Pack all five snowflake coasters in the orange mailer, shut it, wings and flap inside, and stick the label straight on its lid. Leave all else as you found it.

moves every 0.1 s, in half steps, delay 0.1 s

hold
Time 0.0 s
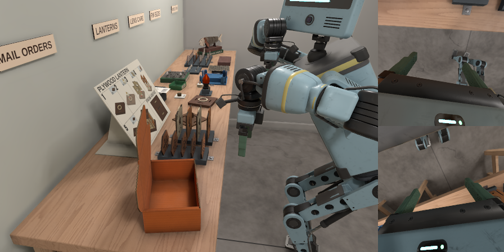C527 R582585526502600498461498408110e586559599 L542607433500600501535499594110e596558378

E501502
E497505
E495507
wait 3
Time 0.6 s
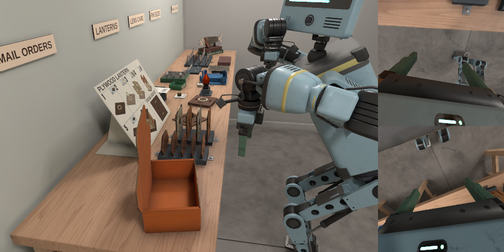C527 R582586526502600498461498408110e586559599 L542607433500600501535499594110e596558378

hold
hold
hold
hold
R500500500
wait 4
R497502501 L497500501
R479510510e510490516 L482500505502504510500
R460520523e519480529 L461498507505510521496
R447528532500504500500e523478536 L434492512509516536500
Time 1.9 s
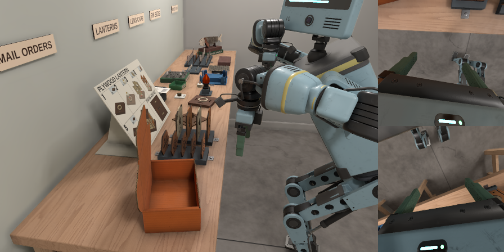C527 R579587528502600498461498408110e587558600 L539607433495600502537500593109e596558378

R442532537498508499492e518494536 L411486519511522550495
R454532540498520499500 L393470524510530562500
R471530542496530498494 L383452530508536571496
R489526537496534500500 L386432534503540577500
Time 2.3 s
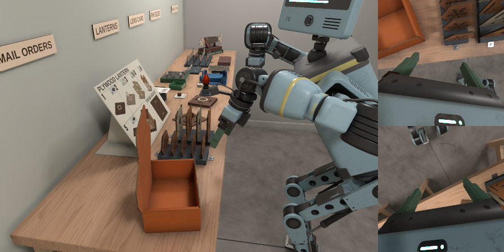C527 R568594537502600496449497414096e592558610 L516601438453587516554514583097e595566376

R500522533496536500493 L399418536498540579496
R506518529496536498500 L417408538493540579500
R506516529496536498493 L434400541490540577497
R507516528496536498500 L451396545485540577500
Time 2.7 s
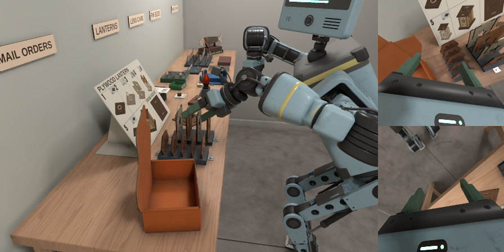C527 R568598543502600492430496429083e595561616 L499584445422555530559546567090e595569375

R506518529498536499494 L469394547483538576496
R506518529496534498500e525502532 L487396549481536577500
R507516528496534498493 L502398552479536576496
R507516528496536498500 L520406556476534577500
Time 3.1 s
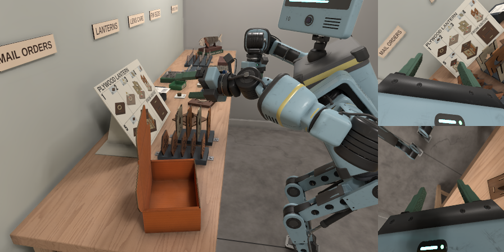C527 R570602550500599489414495450070e599562623 L493562455414513549537582544082e594572375

R507518528496536498494 L533412556474532576496
R506518529496536498500 L547424558473532576500
R506518529496536498493 L557434556473530576496
R505516527496534498500 L564450555474528572500
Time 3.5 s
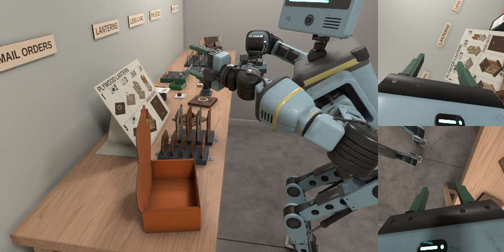C527 R571606556498599487403495476057e605564630 L502544468431479569492597521074e591576375

R504514524496532498494 L568464553474526567497
R505516527498532499500 L573476551474526567500
R506516529498534499493 L582486551472528571496
R506516529496534498500 L588502547471528575500
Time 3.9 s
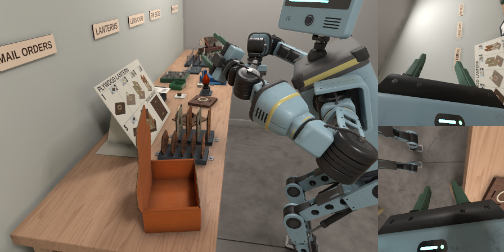C527 R572610562495599485400495501044e611566636 L517537479461466586446584509067e586582376

R506518529496536498494e533506525 L589518545468530576496
R504518529496536498500e532504522 L586534539467530573500
R504516529496536498493e533504523 L582548533467530573497
R506518529496534498500e532512522 L577560524467532573500
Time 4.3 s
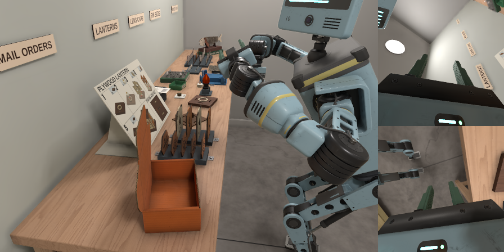C527 R573613568492598484404497528031e617568641 L536542488498477597411544509060e582583378

R506518529496536498494e533512523 L571570519467532573496
R504516529496534498500 L560580509466532570500
R505514527498532499500 L549590499463534569496
R504512520498526499500 L537594489461536568500e468514520
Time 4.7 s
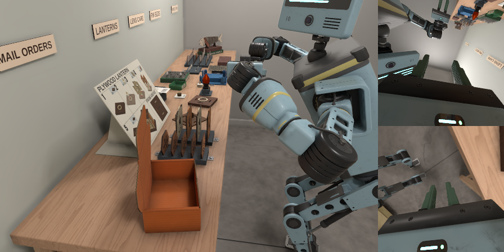C527 R575617575489598483414499552024e624570645 L551558491526509596404496526052e578584380

R502510514498518499500 L526596479459536567496e468514520
R502506510498510499500 L511598468458536564500
R501502503500504500497 L498596457454538562496
L485590444449538560500
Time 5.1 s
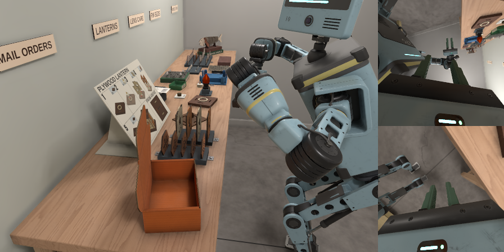C527 R575619577487598483421500562023e628572648 L555579486534552578426464556044e572587384

L471580435446538556496
L459568425444538553500
L450554414440536551496
L450534414442530543500e477488520
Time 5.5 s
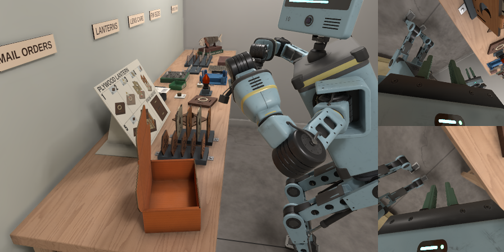C527 R575619577487598484421500562021e628572647 L548596471522588541461469587036e565588389

L453518422446524534500e486478511
Re500502500 L463506438457518526500e500462500
Re500504500 L475498455470512517500e510456494
L486496473482506509500e510470494
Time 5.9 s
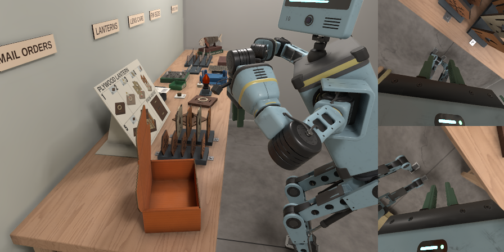C527 R575619577487598484421500562021e628572647 L539599456503600505481495598036e562583391

Le506484496
hold
hold
hold
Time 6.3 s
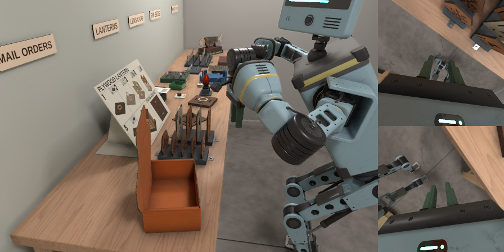C527 R575619577487598484421500562021e628572647 L538599454500600500483500599036e564578390

R500494500 L500496500
R500484500e497508501 L500486500e501488498
R500472500e496508500 L500472500e504472497
R500462500499500502500e496498498 L500460500502500501500e504462497
R500452500e497488496 L500452500e502458501
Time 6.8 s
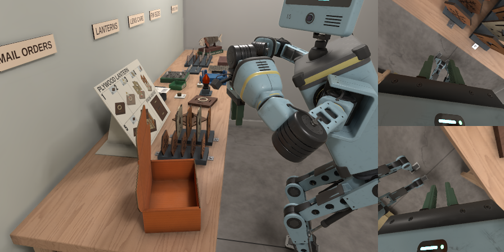C527 R575615577487598484421500562021e627573647 L538595454500600500483500599036e564575390

R500442500e494480495 L503442499499500502500e499452502
R500448500502500501500e496474494 L502448501e501454503
R500452500e498470495 L500452500e502454501
R500458500e500472496 L500460500e503458499
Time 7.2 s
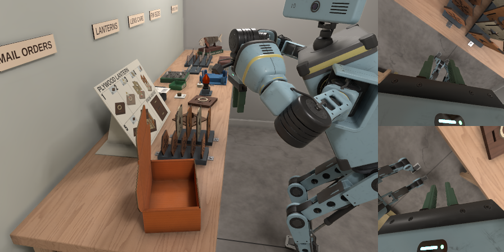C527 R575604577486598484421499562021e626568646 L538584454499600500483500599036e564566391

R500460500e503472495 L500460500e504460500
R498456499e504468495 L500456500502500501500e504458500
R500454500e505464494 L500454500e506454501
R500452500499498502500e507462495 L500452500e506452501
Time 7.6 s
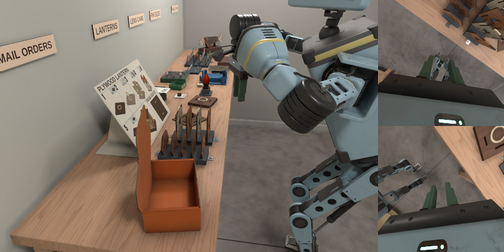C527 R575594577486598484421499562021e627562645 L538574454499600501483499599036e565556391

R500460500e507468495 L500458500e506458501
R500466500e505472494 L501466498e506466501
R501466498e506472492 L500468500e506468501
R501466498e507470490 L500466500e505464503
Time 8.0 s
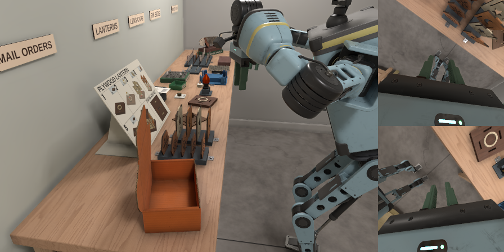C527 R575585577486598484421499561021e628554644 L538565454499600501483499599036e566547391

R500464500e508470488 L500464500e507460503
R500472500e511474487 L500470500e507464503
R500482500501500498500e513476486 L499480502498500499500e511466501
R497496501499502497500e508494488 L497496501e508478502
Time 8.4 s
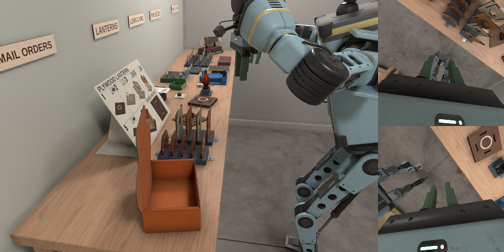C527 R575577577486598484421499561021e630548642 L538558454499600501483499599036e568539392

R500506500e503508495 L497506501499500497500
R500506500
hold
hold
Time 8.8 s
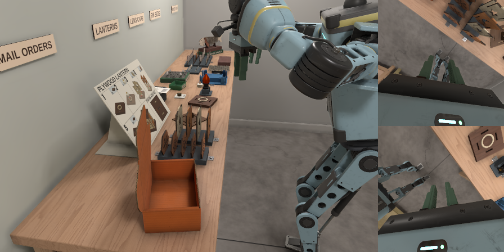C527 R575578577487598483421500562021e631548640 L537558454501600500483500599036e569537392

hold
E491508
E468526
E436552
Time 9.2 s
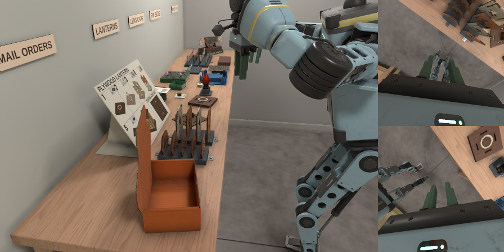C527 R575577577487598484421500562021e631548640 L538558454500600500483500599036e569537392

E403579
E377600
E363612
E361614
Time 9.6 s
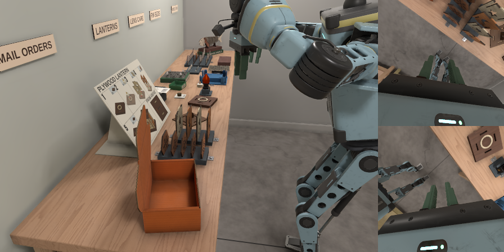C527 R575577577487598484421500562021e631548640 L538557454500600500483500599036e569537392

E372604
E397584
E431556
hold
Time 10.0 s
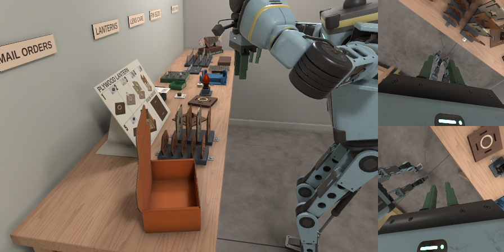C527 R575577577487598484421500562021e631548640 L538557454500600500483500599036e569537392

hold
hold
hold
hold
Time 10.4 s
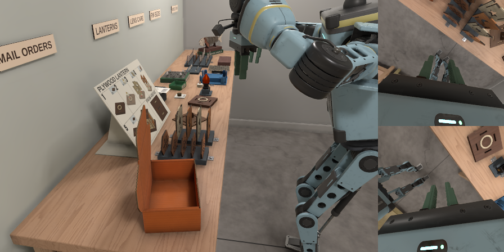C527 R575577577487598484421500562021e631548640 L538557454500600500483500599036e569537392

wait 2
B501501501
B502504504
B503508507
B505513511
B507517515
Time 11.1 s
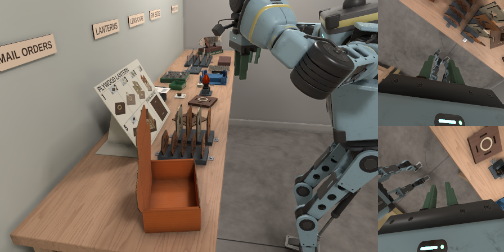C527 R573577575487598483421500561021e628548639 L537557452500600500482500598036e569537390

B509520518
B511523521
B512527524
B513530527
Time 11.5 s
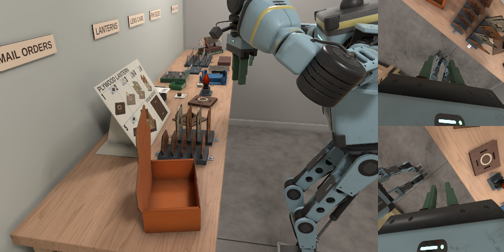C527 R563577564488598483418500557021e615548630 L534557439500600500477500597036e569537379

B514532529
B514534531
B515536533
B516537534
